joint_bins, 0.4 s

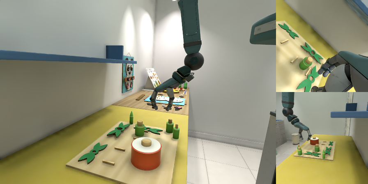R joints 19 67 124 -48 0, 453 -121 135, 0 0 -100, 95 -33 0, 35, tips 16 24 123, 21 71 125, 4 76 124. Torso joints 898. Camera 563 521 324, 0 -98 -19, -100 -1 4

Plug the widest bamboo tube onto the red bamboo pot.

113 144 74 167 128 102 128 128 128 128 128 128 128 128 128 128
